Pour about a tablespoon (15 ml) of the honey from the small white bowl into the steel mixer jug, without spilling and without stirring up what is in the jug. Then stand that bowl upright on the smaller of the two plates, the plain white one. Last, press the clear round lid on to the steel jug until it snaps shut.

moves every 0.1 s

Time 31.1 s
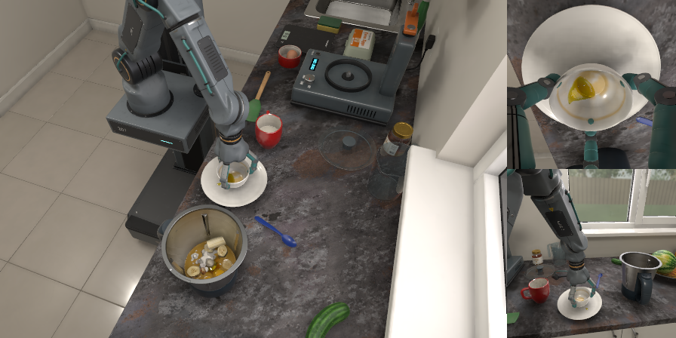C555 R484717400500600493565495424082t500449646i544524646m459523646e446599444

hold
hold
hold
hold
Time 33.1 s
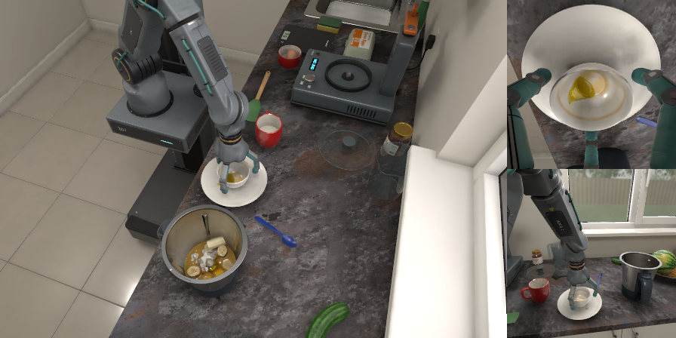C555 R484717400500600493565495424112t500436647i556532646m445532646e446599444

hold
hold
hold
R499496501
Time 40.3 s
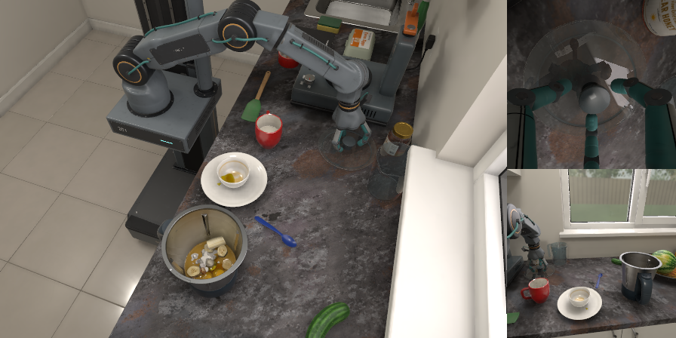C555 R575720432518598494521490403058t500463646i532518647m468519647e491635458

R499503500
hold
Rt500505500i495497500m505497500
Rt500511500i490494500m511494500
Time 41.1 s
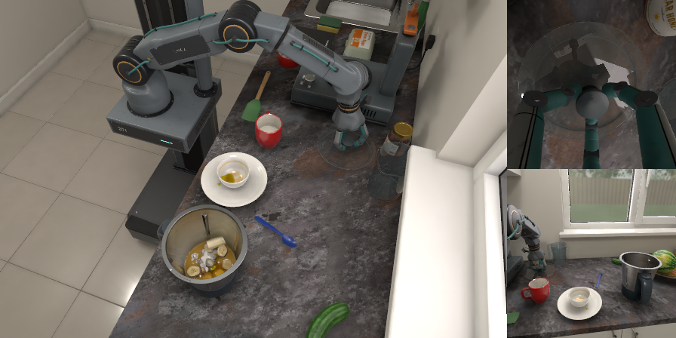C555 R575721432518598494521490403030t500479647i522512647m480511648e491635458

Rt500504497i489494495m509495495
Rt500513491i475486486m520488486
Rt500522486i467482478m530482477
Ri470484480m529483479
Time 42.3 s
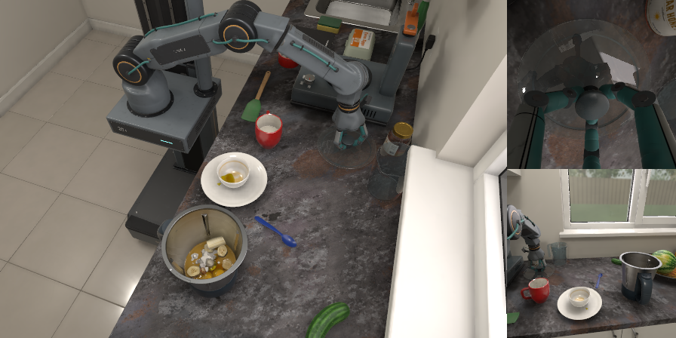C555 R575721433518598494521490403023t500481644i518509645m483510645e491635458

R495486498i472486482m528482481
R491478496
R484470490500501500500
R477463483500502500500
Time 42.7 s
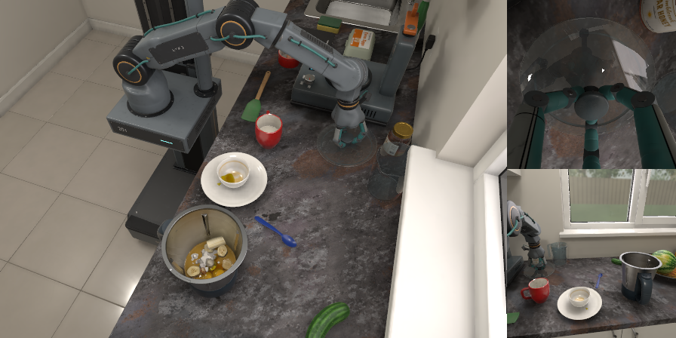C555 R573716431518598494520490403022t500481644i516509644m482510645e489631458

R468460473501504500500
R462458465501505500500i475487483m529482479
R456458459500506500500
R453459455500506500500
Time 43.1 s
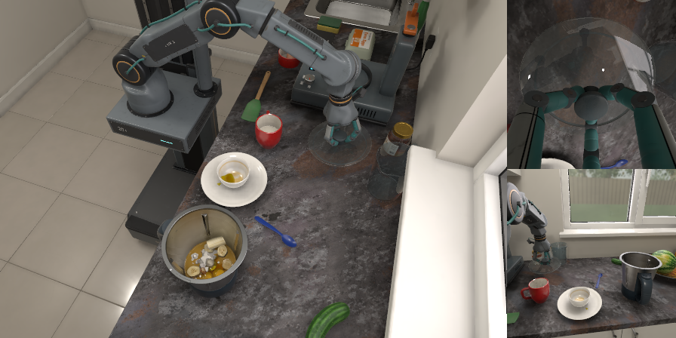C555 R563704422518598494516491402022t500481644i516509644m482510645e481621454

R452460454500506500500
R451460452500506500500
R452460452500506501500
R451460452500506501500
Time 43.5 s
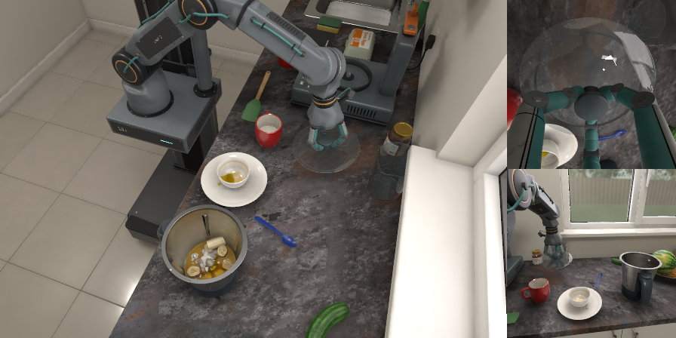C555 R548692408518598493510491401022t500481644i516509644m482510645e470612449

R452460453500506501500
R452460453500506500500
R452460453500506500500
R451460452500506500500
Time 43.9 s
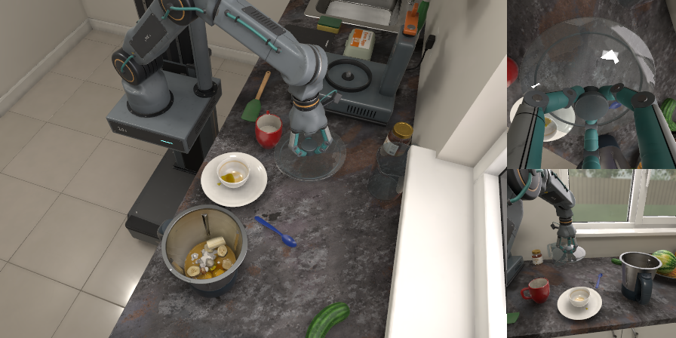C555 R534680393517598492503491400022t500481644i516509644m482510645e460607445

R451460452499506501500
R451462453499507501500
R451465453500507501500
R450469452500507500500i476487485m528481479
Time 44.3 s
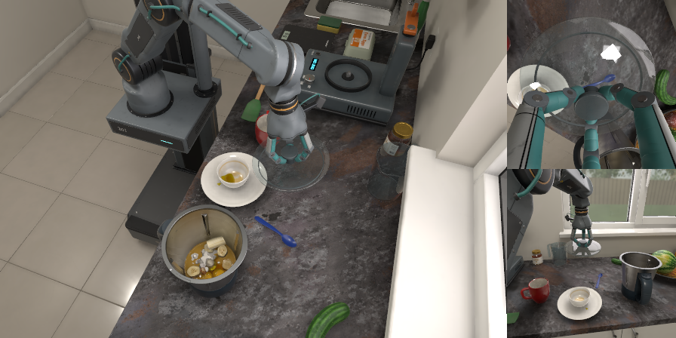C555 R519669378516598490497491401022t500481644i516509644m482510645e453605440

R449476451500506500500
R448483450500506500500
R447492449500506500500
R446498448500506500500
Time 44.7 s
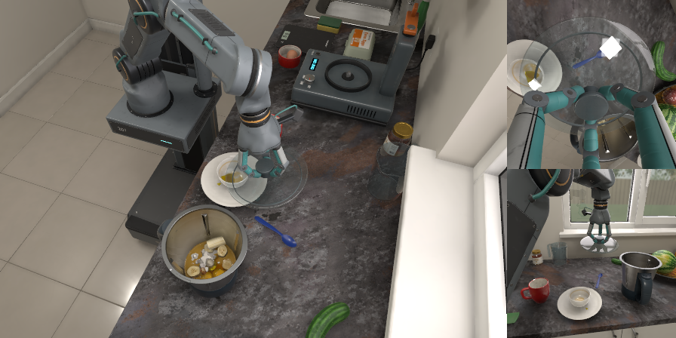C555 R504663363516598489490491401022t500481644i516509644m482509645e446606432

R445503448499506501500
R445504448499506501500
R445505449499506501500
R447505450500506500500
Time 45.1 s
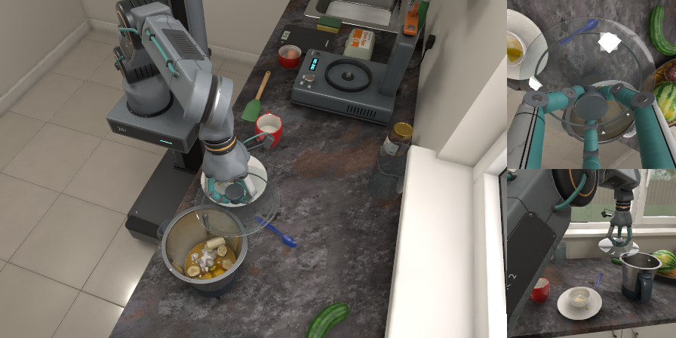C555 R488664347515598488484491402022t500481644i516509644m482509645e441610423

R452505455500505500500
R459504461500505500500t499520488i477486485m529481478
R469503471
R478501481
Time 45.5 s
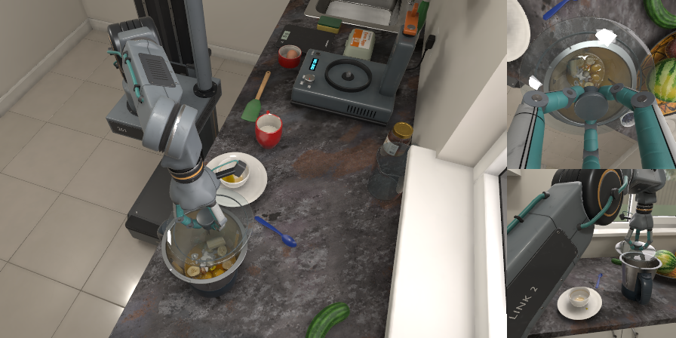C555 R474666334514598488479491403022t500481644i516509644m482509645e436618413

R486500490499501500500
R493499496
hold
hold
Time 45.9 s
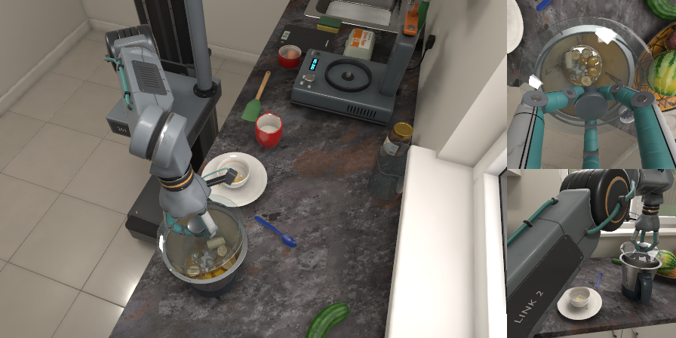C555 R471666331514598487478490403022t500481644i516509644m482509645e435620411

hold
Rt499521489i477487486m529481477
hold
hold
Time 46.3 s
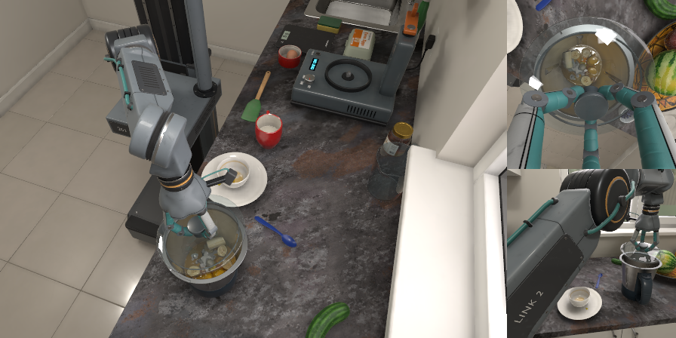C555 R471666331514598487478490403022t500481644i516509644m482509645e435620411

R500498502
hold
hold
hold
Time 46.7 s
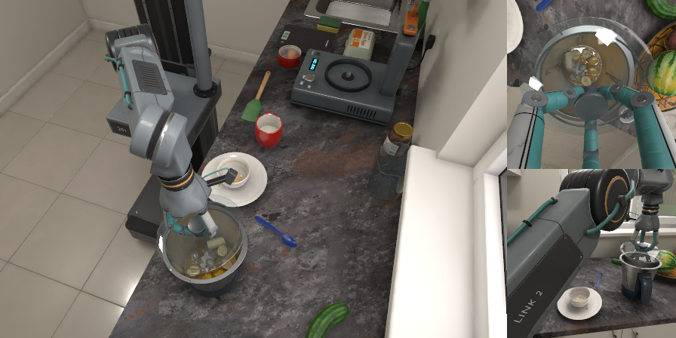C555 R471666331514598487478490403022t500481644i516509644m482509645e435620411

Rt499521489i478487487
hold
Rt499521488m530481477
Rt499521488
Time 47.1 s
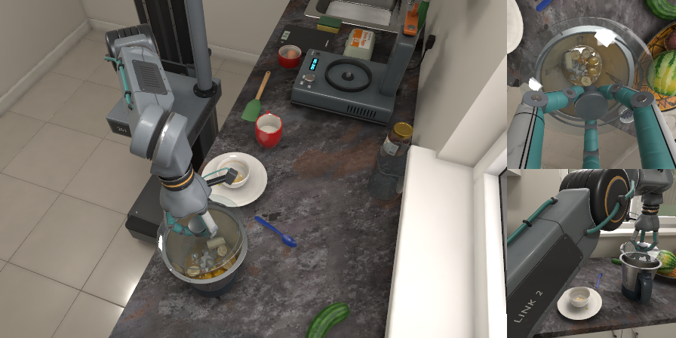C555 R471666331514598487478490403022t500481644i516508645m482509645e435620411

Rt499521489
Rt499521489
Rt499521489
Rt499521489i478488487m529480477
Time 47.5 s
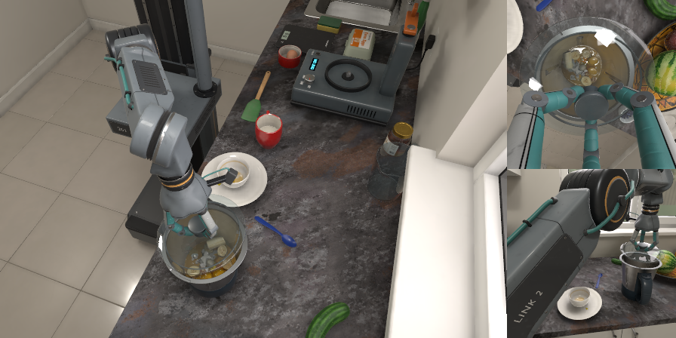C555 R471666331514598487478490403022t500481644i516508645m482509645e435620411

Rt499521489
Rt499521489
Rt499521489
Rt499521489
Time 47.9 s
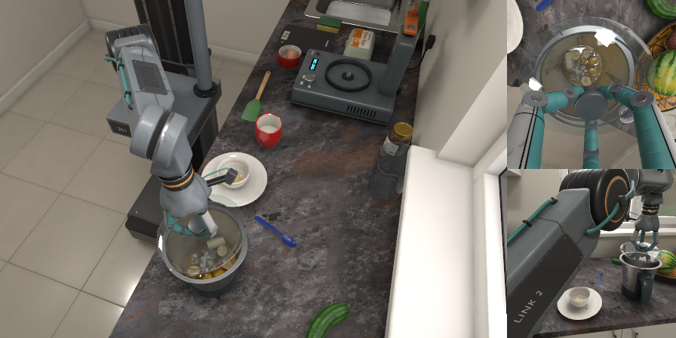C555 R471666331514598487478490403022t500481644i516508645m482509645e435620411

Rt499521489
Rt499521489
Rt499521488
Rt499521488i479489487
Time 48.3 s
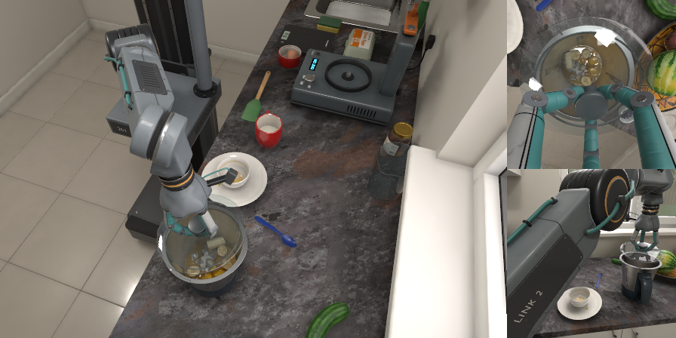C555 R471666331514598487478490403022t500481644i516508645m482509645e435620411

Rt499521488
Rt499521488
Rt499521489
Rt499521489
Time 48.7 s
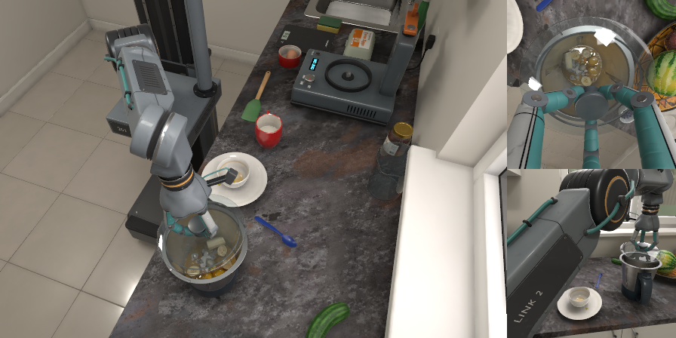C555 R471666331514598487478490403022t500481644i516509645m482509645e435620411

Rt499521489
Rt499521489
Rt499521489
Rt499521489i479489488m529479477
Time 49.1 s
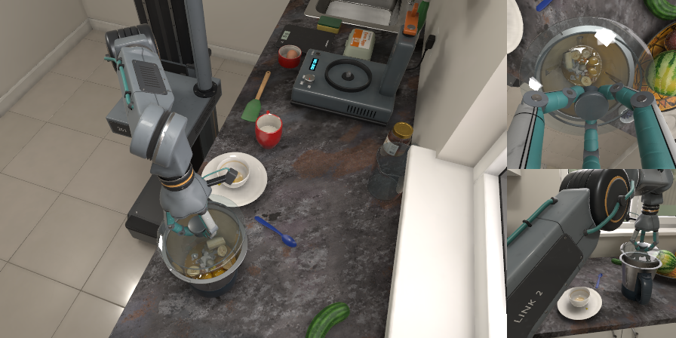C555 R471666331514598487478490403022t500481644i516509645m482509645e435620411

Rt498521489
Rt498521488
Rt498521488i480489488
Rt498521488
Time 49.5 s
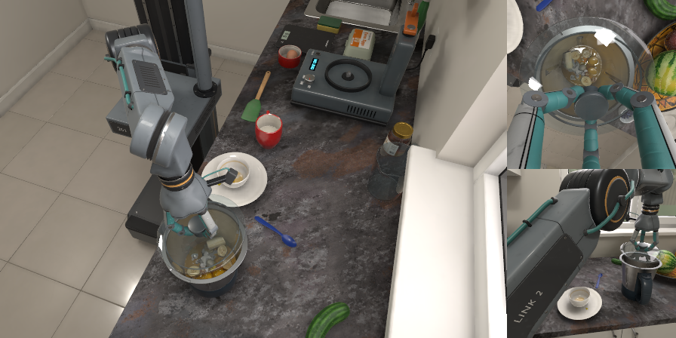C555 R471666331514598487478490403022t500481644i516509645m482509645e435620411

Rt498521488
Rt498521488
Rt498521488
Rt498521488
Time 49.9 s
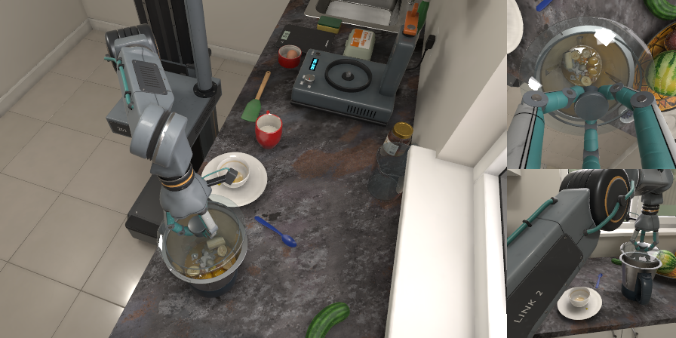C555 R471666331514598487478490403022t500481644i516509645m482509645e435620411

Rt498521488
Rt498521488
Rt498521489
Rt498521489
